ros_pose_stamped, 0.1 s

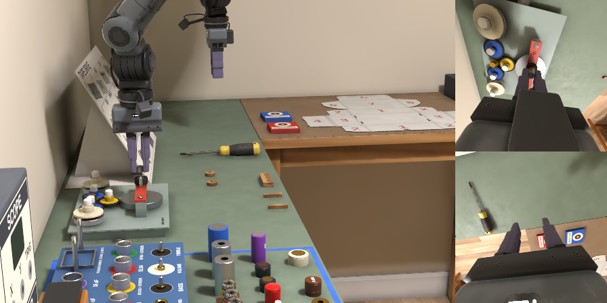R 144 -229 182, 0 0 -100, 1 -100 0, 46. L 338 361 100, 0 0 -100, -100 -1 0, 14. Base. Camera 267 1793 526, -7 -96 -27, -100 8 -2
right_pose: {position: {x: 0.1435, y: -0.2292, z: 0.1824}, orientation: {x: 1.000, y: 0.006, z: -0.002, w: 0.001}}
right_gripper: {position: 0.0458}
left_pose: {position: {x: 0.3380, y: 0.3611, z: 0.0996}, orientation: {x: 0.712, y: -0.702, z: -0.002, w: 0.001}}
left_gripper: {position: 0.0137}
base: {forward: 0.0000, left: 0.0000, turn_left: 0.000}

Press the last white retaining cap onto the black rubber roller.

right_pose: {position: {x: 0.1434, y: -0.2292, z: 0.1822}, orientation: {x: 1.000, y: 0.006, z: -0.002, w: 0.001}}
left_pose: {position: {x: 0.3371, y: 0.3616, z: 0.0986}, orientation: {x: 0.712, y: -0.702, z: -0.002, w: 0.001}}
left_gripper: {position: 0.0000}
